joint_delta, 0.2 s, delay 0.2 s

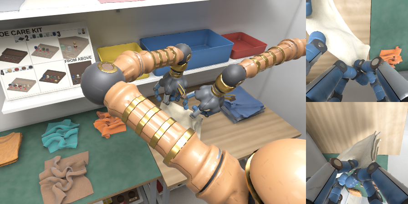R joints 26 100 -93 123 73 -73 -23, 595 78 289, 36 21 -91, -57 82 -3, 1, tips 0 -10 178, -21 0 142, -4 12 177, -47 0 179. L joints 39 107 -99 103 95 -79 16, 714 164 288, 14 9 -99, -66 75 -2, 6, tips 0 4 174, -21 0 142, 3 -22 179, -47 0 179. Torso joints 344. Base. Camera 25 507 920, 72 -27 -64, -35 -94 1

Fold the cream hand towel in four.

R581505536513566538298499t500516489i500500501m504486492r500500500 L494524514510529482637494t500493496i500500500m497514493r500500500
